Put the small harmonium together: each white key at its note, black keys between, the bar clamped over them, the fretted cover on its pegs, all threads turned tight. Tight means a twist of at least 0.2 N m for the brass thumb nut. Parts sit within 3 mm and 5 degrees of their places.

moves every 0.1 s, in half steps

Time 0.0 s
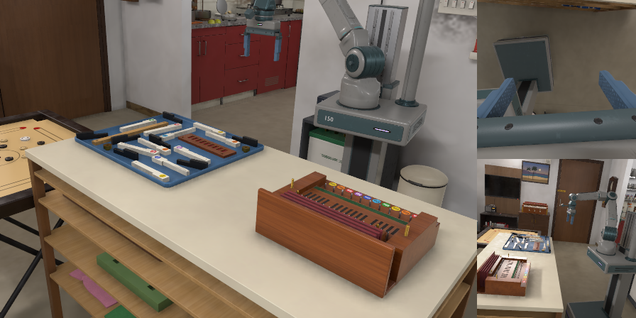C524 R521575648500600501415499552110e576509716

hold
B500500494
B500500479
B500500459
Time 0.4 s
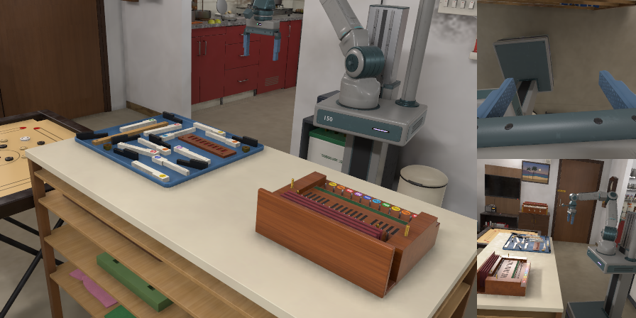C524 R520575651500600501417499555110e577509717

R500500503 B500500447
B500500447
B500500458
B500500477
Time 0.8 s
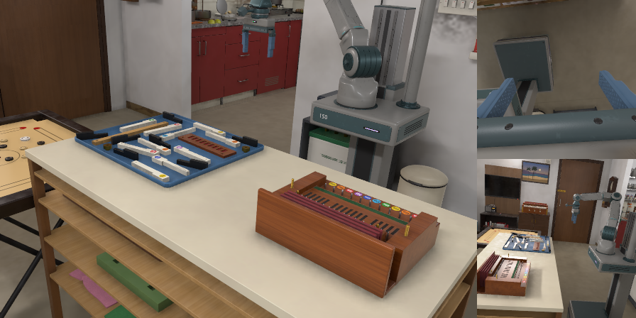C524 R517575667500600501426499567110e583509724

B504500495
R499500497 B514500503
B528500503
B542500501
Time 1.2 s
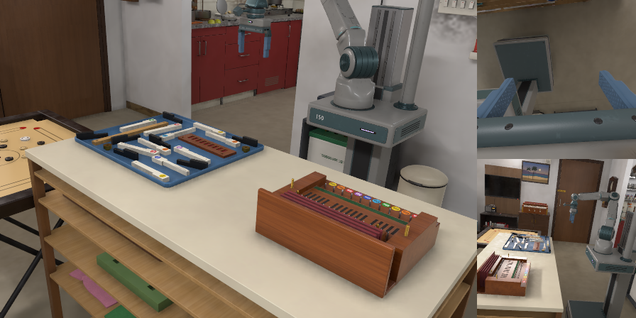C524 R512575661500600500425499567110e580509720

B552500501
B558500501
B561500501
B560500501
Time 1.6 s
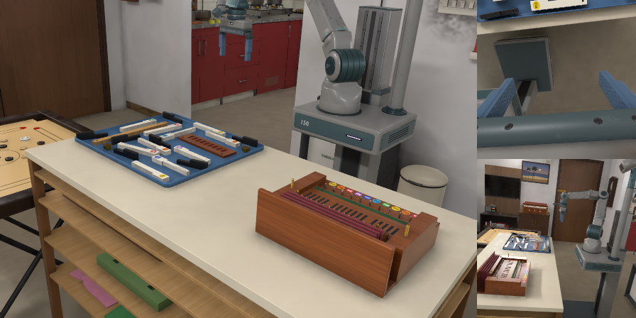C524 R495575642500600501425499567110e563509702

B555500500
B547500500
B537500500
B524500500
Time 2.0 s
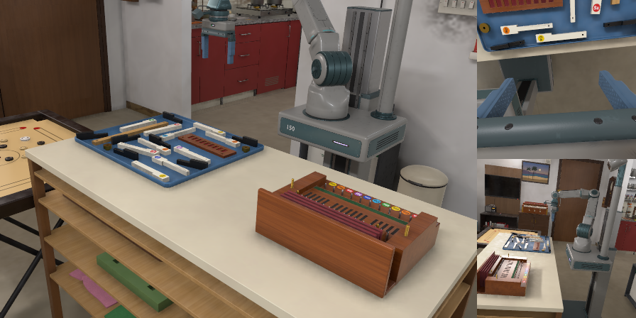C524 R482575627500600501425499566110e549509686

B510500501
B502500503
B500500507
hold
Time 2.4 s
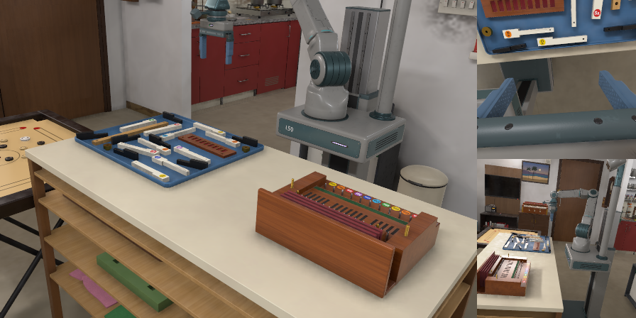C524 R481575625500600501425499566110e547509684

hold
hold
hold
hold
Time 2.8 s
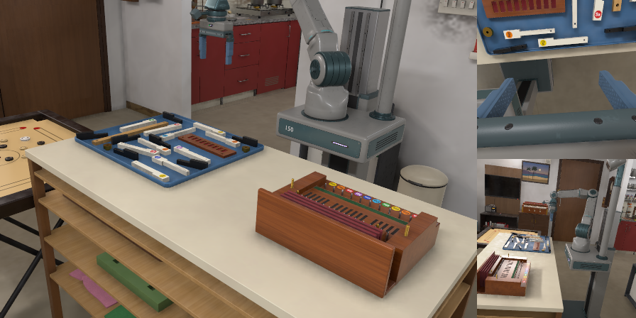C524 R481575625500600501424499565110e547509683

hold
R500496500
R499490502501502503500
R497484505501502506500
R498476508500502507500e523484493
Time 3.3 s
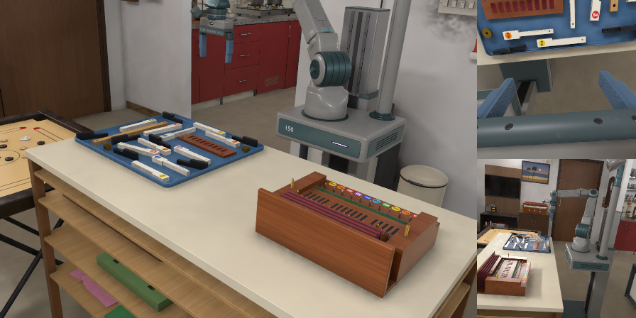C524 R481573625498600501425498566110e548508683

R496468510499504509500e533478488
R498460508500504512500e538474484
R498456508502504513500e540472480
R496450507503504514500e543470475
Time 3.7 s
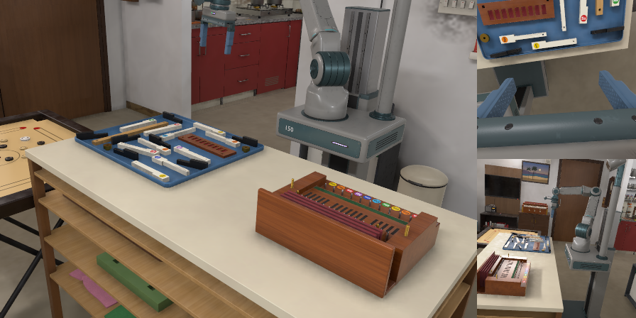C524 R480565627490599501427492568110e556502680

R496446507504506517500e548466468
R497442505506506518500e552464461
R497442501507504519500e552464454
R496442495508504517500e550464446
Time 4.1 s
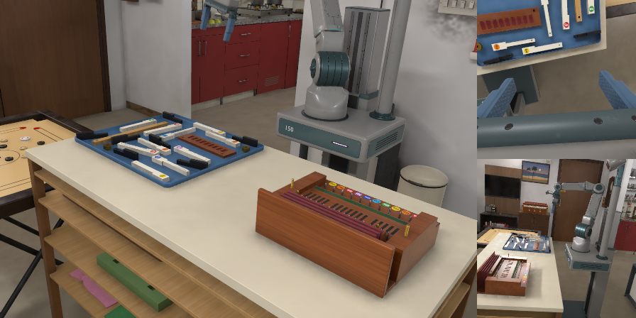C524 R480554628479598505431481570110e567495672

R495444492509504515500e546464437
R493448489511502516500e541466429
R492456483512502515500e535468423
R486466477514502511500e525470417
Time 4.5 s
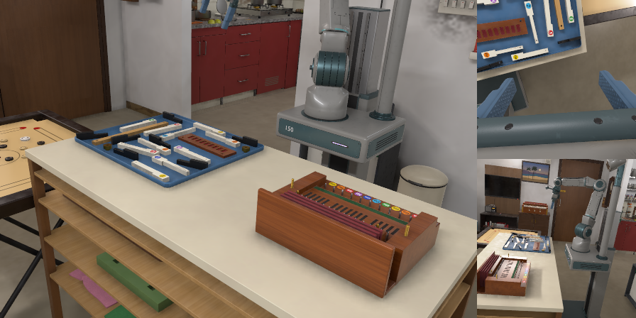C524 R478542625466593514436467569110e577487657

R481476474515502509500e512474411
R476486471515500507500e504478409
R469500469516498505500e490484409
R462514470515498502500e476488413
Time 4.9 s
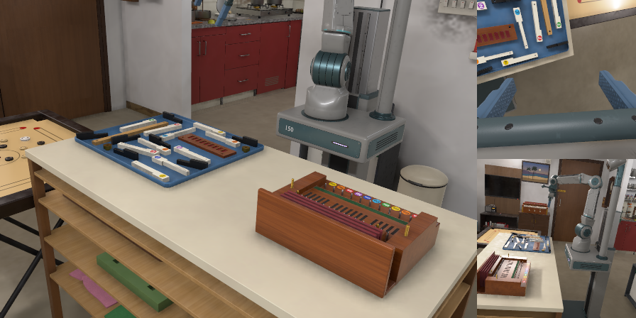C524 R473539619462589524438456565110e577483637

R456530473513498498500e463494416
R453544478510498495500
R449556483508498491500
R449568487506498490500e431512441
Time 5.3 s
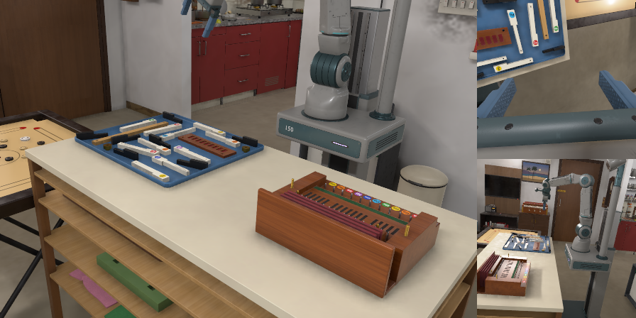C524 R463548614465588531435453560110e567482620

R448580494505498489500e424516456
R449594504501498487500e415522466
R451600507498498485500e415526478
R458600512495500485500e415530490
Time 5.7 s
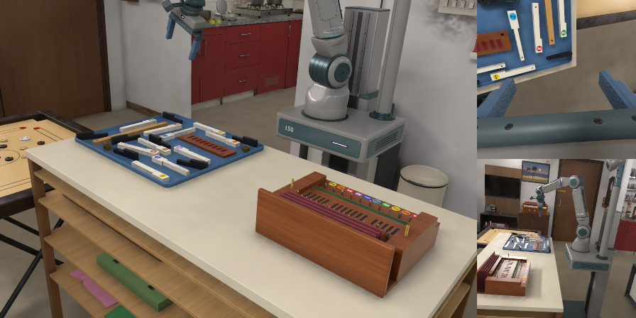C524 R452568614475591532430460559110e549487612

R463600515491502485500e416532503
R468602518488502485500e420534512
R474600519488502485500e425534519
R479596520487502487500e431536528
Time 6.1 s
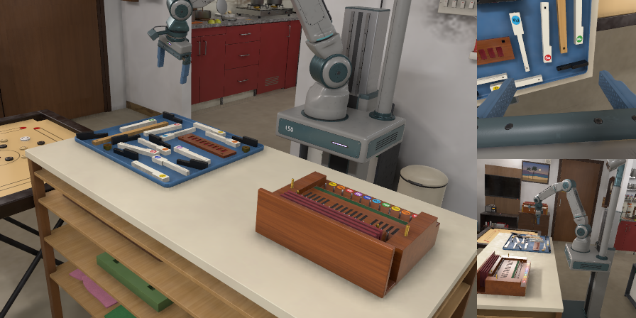C524 R445590617486596525427473563110e531495614

R481590519485504491500e437536534
R487584520485504491500e445536539
R491574518484504492500e452534541
R492566516484504492500e459532540
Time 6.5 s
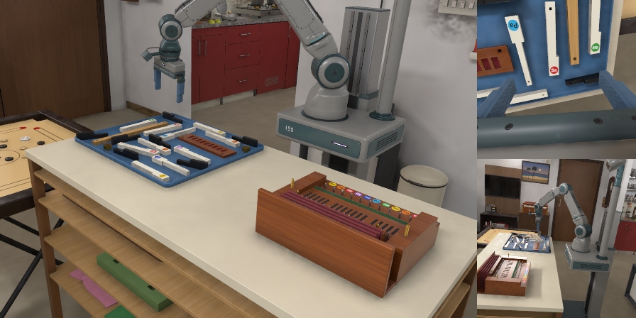C524 R442609621494599514427486567110e519503622

R493558515485506493500e464530539
R497552512487506494500e471526536
R498542511488504497500e478522531
R498534508491504499500e483518527
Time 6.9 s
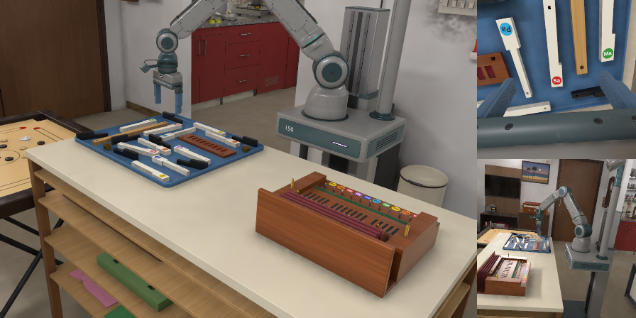C524 R441620624499600504430496571110e512509629

R499524506494504499500
R500518504494502499500
R499510502
hold
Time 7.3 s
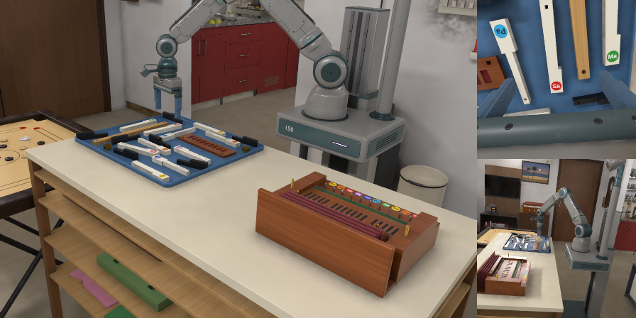C524 R440624625500600500431500572110e510511633

hold
hold
R498504496500500500460
R494512491500500500460
R487520483500500500460
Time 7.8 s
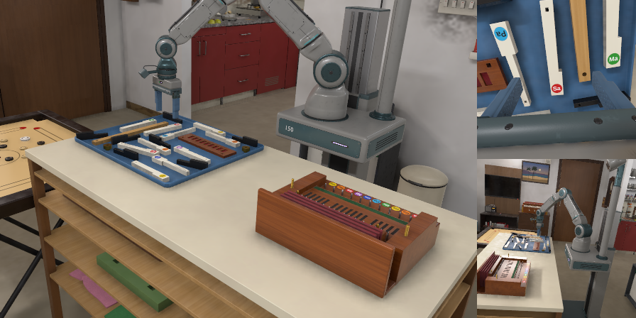C524 R440625624500600500431500572077e509512632

R481526477500500500460
R480528476500500500460
R480530476
R483530478
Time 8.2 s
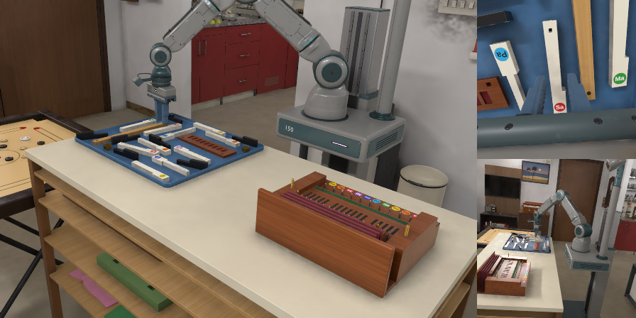C524 R435631619500600500431500572028e504518630

R488532481
R494526491
R497518498
R498508499
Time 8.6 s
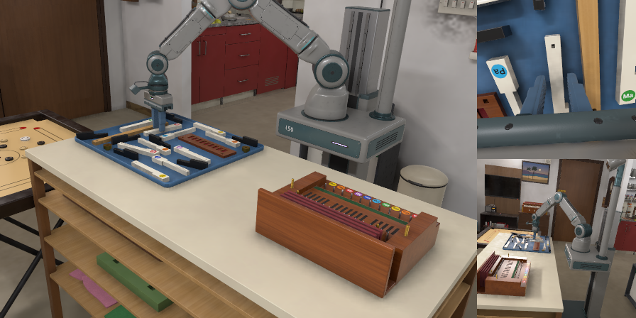C524 R434637617500600500431500572028e500522628

hold
hold
hold
R500500500498500499472
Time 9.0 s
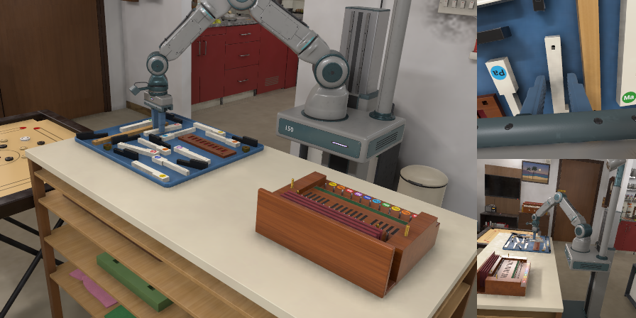C524 R434637617500600500431500572023e500522628

hold
hold
hold
R500494500
R500482500
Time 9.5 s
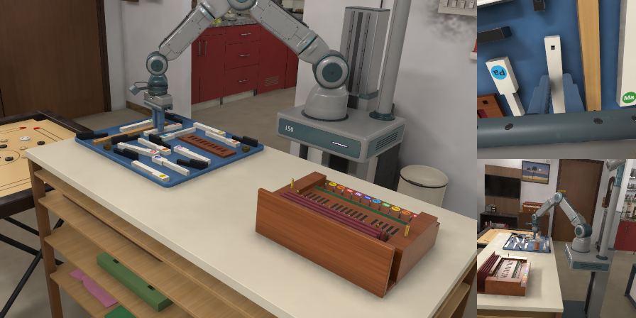C524 R434637617501600499431501572016e500522628

R511464490
R527450472
R547450447
R566462423
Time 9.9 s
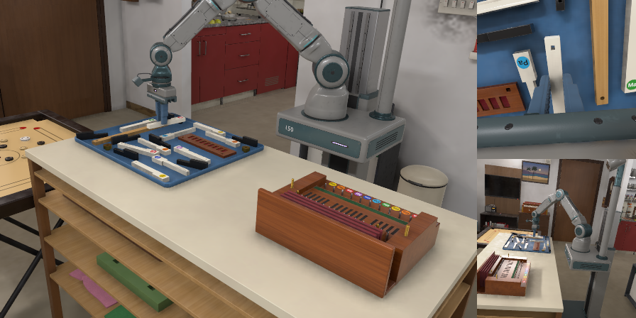C524 R439628611500600499431501572016e506514626

R578474412500498500500
R582478409
R582478409
R580478408
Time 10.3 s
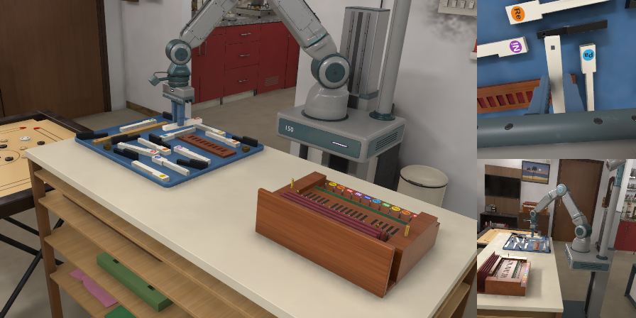C524 R454623594500600500430500572016e517504616

R580478408500498500500
R580478408
R582478409498498499500
R583478408e540480473
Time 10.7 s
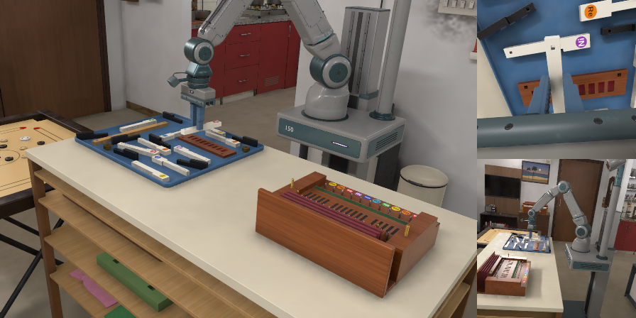C524 R474618571499600500429500571016e528498607

R581476407
R580476408501498498500
R580478408
R580478408498498499500
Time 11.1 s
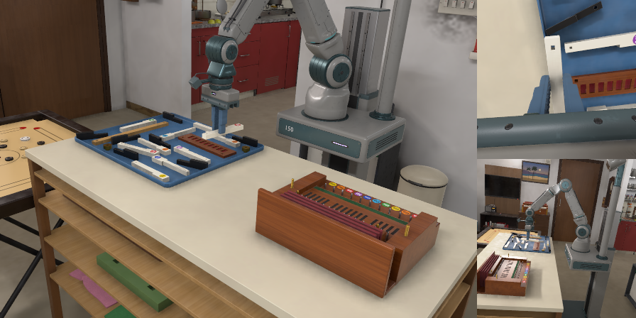C524 R492613552500600500429500570016e536495600

R580478408498498499500
R580478408
R581478407500498500500
R580478408
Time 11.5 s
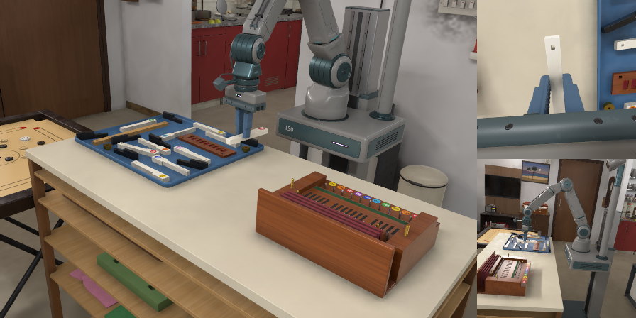C524 R510608532500600500428500569016e544494592

R582482409
R583484408498498499500
R581488407
R583494408
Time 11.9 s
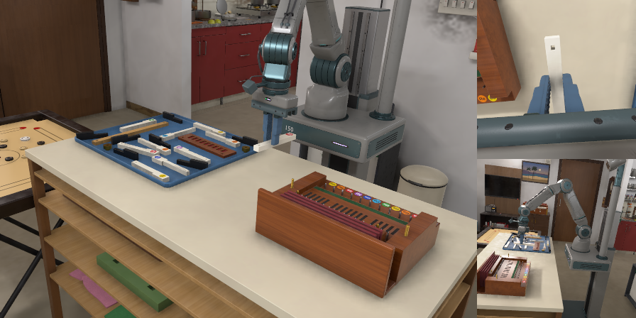C524 R528604512500600500427500568016e549497583

R583498408500498500500
R581500407
R581500407498498499500
R581500407498498499500e519542439
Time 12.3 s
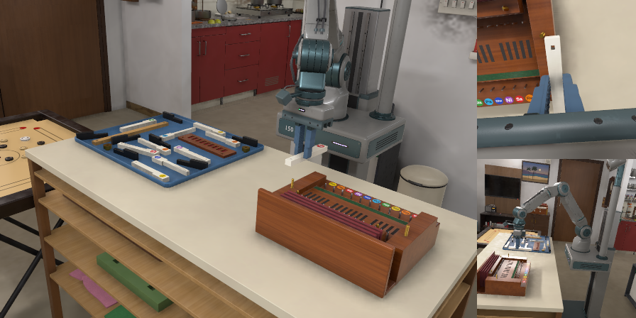C524 R546604492500600500426500568016e554503569

R583498408
R583498408498498499500
R584498406
R583500408500498500500
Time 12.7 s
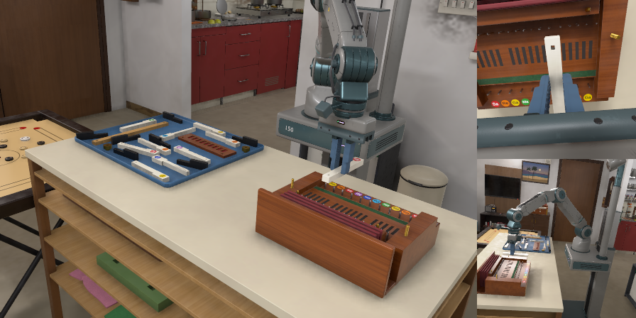C524 R564604471500600500426500567016e560515555

R582500409
R582500409497498501500
R572502417497498501500
R556506436
